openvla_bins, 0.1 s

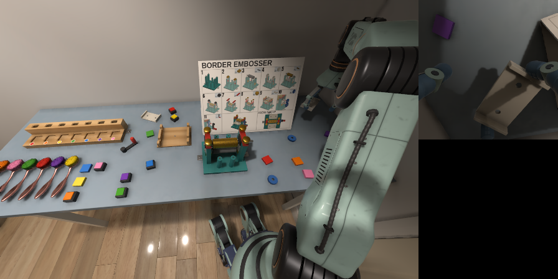R 484 -159 622, 8 67 74, -70 -49 52, 95, tips 0 -54 147, 49 27 146, -49 27 146. Base. Camera 507, 0 -60 -80

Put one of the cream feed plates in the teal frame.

128 115 111 128 128 128 143 128 128 128 127 129 128 128 128 128 128 128 128
